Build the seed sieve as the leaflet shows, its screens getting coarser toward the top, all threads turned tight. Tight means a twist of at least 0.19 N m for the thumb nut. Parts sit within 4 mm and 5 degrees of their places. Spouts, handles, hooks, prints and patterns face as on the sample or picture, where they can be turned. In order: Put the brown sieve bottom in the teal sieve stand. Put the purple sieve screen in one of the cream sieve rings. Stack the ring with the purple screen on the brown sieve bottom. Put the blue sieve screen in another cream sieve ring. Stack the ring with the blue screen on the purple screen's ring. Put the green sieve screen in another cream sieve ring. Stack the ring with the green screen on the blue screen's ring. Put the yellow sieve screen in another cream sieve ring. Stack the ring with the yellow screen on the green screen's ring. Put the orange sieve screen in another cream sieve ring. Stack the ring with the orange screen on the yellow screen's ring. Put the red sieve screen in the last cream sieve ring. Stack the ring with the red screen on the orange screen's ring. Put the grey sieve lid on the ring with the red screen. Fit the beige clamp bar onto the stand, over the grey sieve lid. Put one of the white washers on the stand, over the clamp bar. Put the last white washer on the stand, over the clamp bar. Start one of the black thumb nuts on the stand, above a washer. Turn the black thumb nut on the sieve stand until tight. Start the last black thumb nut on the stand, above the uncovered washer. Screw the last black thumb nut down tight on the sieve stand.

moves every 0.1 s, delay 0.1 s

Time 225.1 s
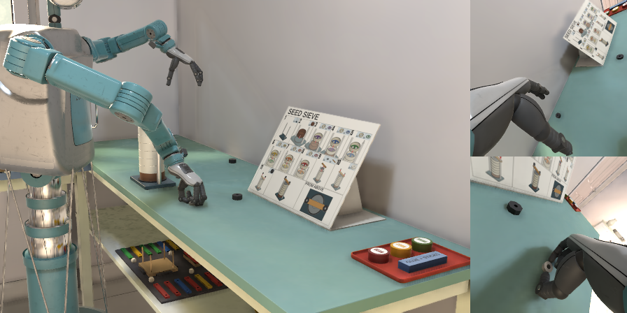C512 R468628661500600501575500434013t517527607i518565608m506543574e432543617 L453543779500600500400500502096t515512623i524394624m507394625e369513817

Rt500503500i500495500
Rt500504500i500495500
Rt500500499i500500501
Rt500501499i500499499m500500499
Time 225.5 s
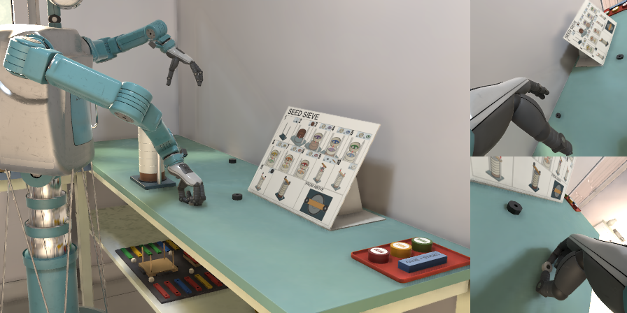C512 R468628661500600501575500434008t517529607i518561608m506543574e432543617 L453543779500600500400500502096t515512623i524394624m507394625e369513817

Rt501503498i501497498m500500497
R500498500
R500495500t501504499i501496499m500500497
R501489500t500503499i501495498m500500497
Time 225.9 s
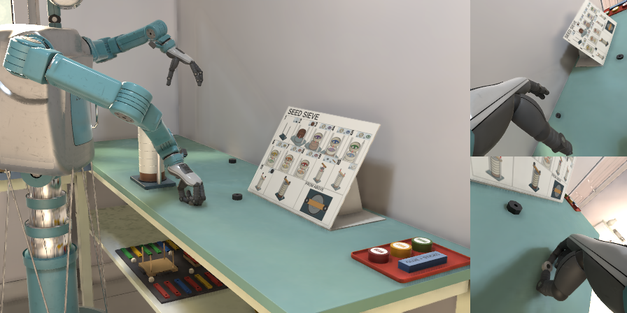C512 R468628661500600501575500434007t518530606i518561607m506543572e432543617 L453543779500600500400500502096t515512623i524394624m507394625e369513817

R501483500m500500497
R500475501500497500500m500500497e506482493
R499468501500493500500e508476491
R499459502500488500500i500495498m500500497e508470485
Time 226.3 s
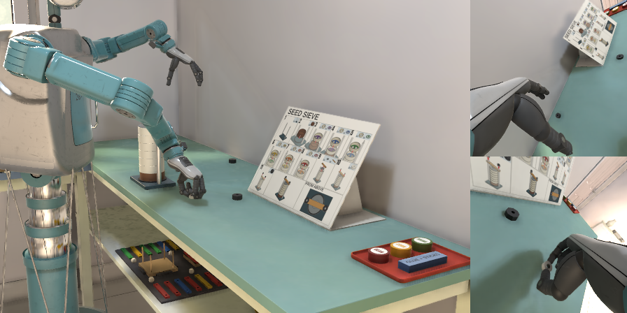C512 R468621661500600501576500435006t518531606i519561608m506544569e434539615 L453543779500600500400500502096t515512623i524394624m507394625e369513817

R498452505500485501500e506467483
R497449508500483501500e504466484
R495450510500482500500m500500497e503466487
R493454513500481500500e502468491
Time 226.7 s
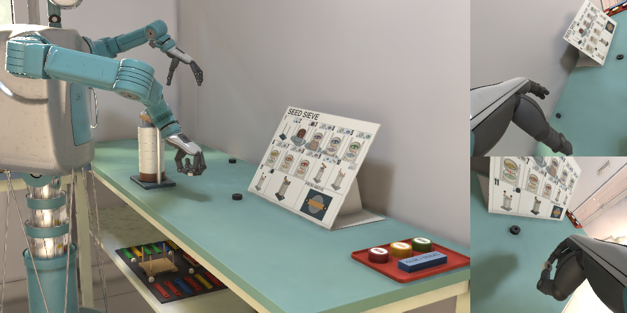C512 R467600664500600501589500455006t518531606i518561608m506544566e437522607 L453543779500600500400500502096t515512623i524394624m507394625e369513817

R492458516500481500500e501471495
R491461518499481500500m500501499
R489463521500482501500
R487466524500482501500
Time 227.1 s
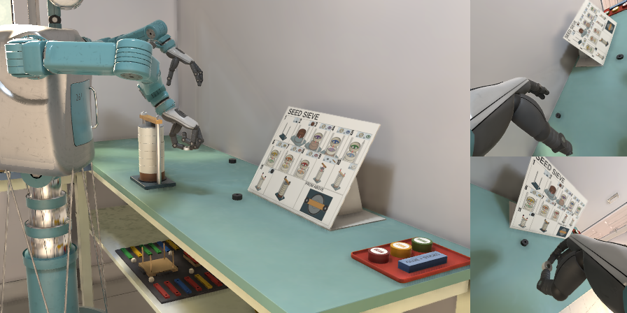C512 R464584670500600500597500477006t518531606i518561608m506544563e437513605 L453543779500600500400500502096t515512623i524394624m507394625e369514817

R485469526500481500500
R482473529500481500500e500481510
R479476531500481500500e500482514
R476480534500482501500
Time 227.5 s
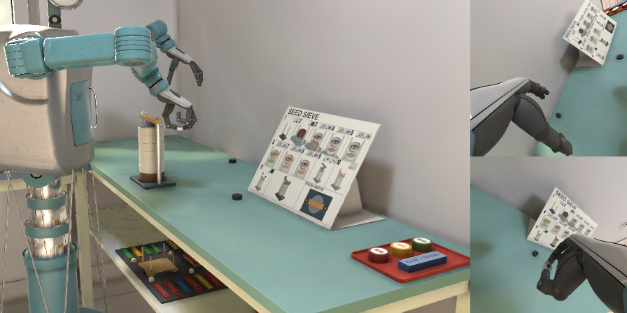C512 R457570682500600500600500508007t518531606i518561608m506544563e437503610 L453543779500600500400500502096t515512623i524394624m507394625e369513817

R474484536500482501500
R473487539501482500500
R473489539501483500500
R476492536500486500500e499494529
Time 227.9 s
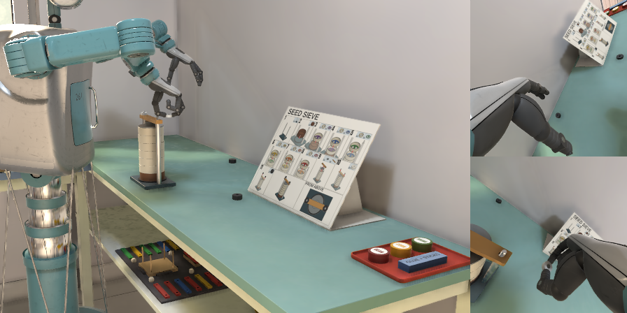C512 R446563697500600500594500534007t518531606i518561608m506544563e437500620 L453543779500600500400500502096t515512623i524394624m507394625e369513817

R480494531500489500500
R485497523500492500500
R489499516501495500500
R494501508
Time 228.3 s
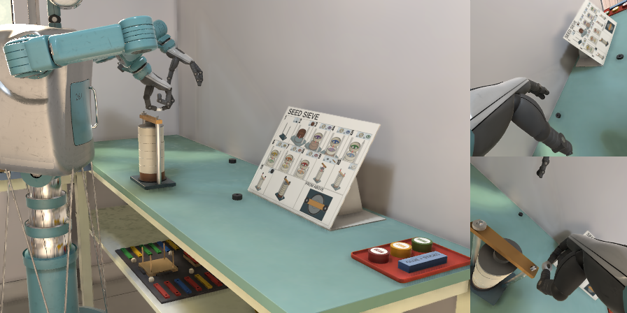C512 R438561709500600499588500547007t518531606i518561608m506544563e437499629 L453543780500600500400500502096t515512623i524394624m507394625e369513817

hold
R500500500500500501500
hold
R501500500500500500500
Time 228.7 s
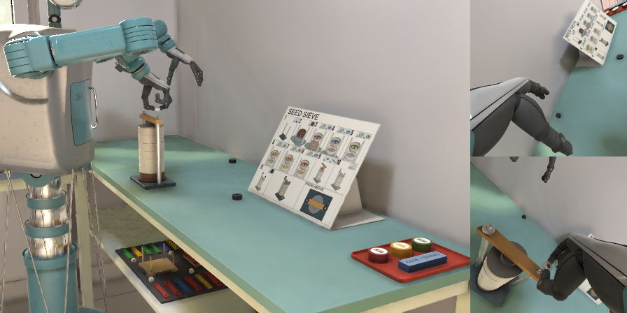C512 R437561711499600500588501548007t518531606i518561608m506544563e437499629 L453543779500600500400500502096t515512623i524394624m507394625e369513817

hold
R500500500
hold
R500504500498500498500
R500510500496500495500e500505509
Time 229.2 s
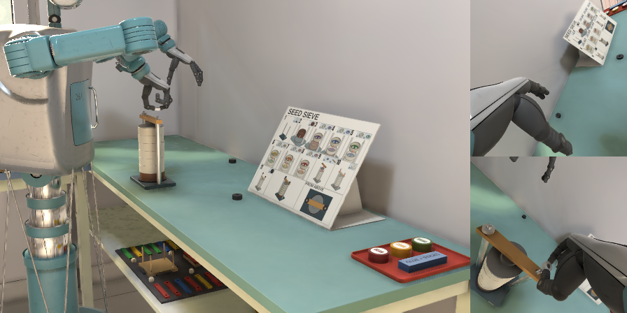C512 R437561711500600500588500548007t518531606i518561608m506544563e437499630 L453543779500600500400500502096t515512623i524394624m507394625e369513817

R500511500496500495500e501510508
R500509500e501512505
R501506499e501513502
R500506499e502513498
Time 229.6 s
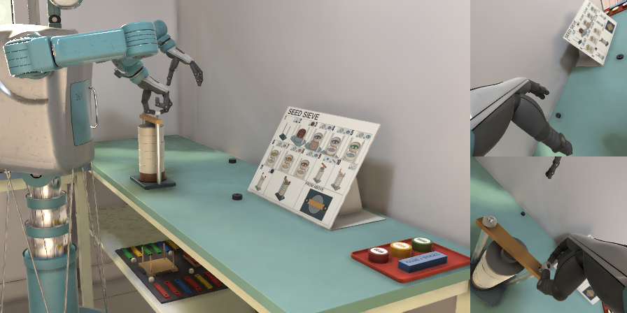C512 R437565710505600496588498548007t518531606i518561608m506544563e437504632 L453543779500600500400500502096t515512623i524394624m507394625e369513817

R500505500e501510500
hold
hold
hold
